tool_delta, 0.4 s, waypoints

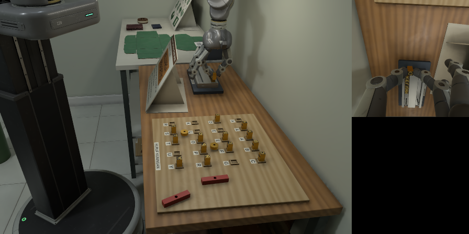R 159 445 1075, 0 100 0, -100 0 -9, 9, tips 0 -18 175, 30 94 176, 0 15 178, -30 96 176. Base. Camera 1372, 0 53 85, 100 0 0

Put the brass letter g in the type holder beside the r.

R405494500500500500491t500511495i500500501m500484493r500500500 B500500500
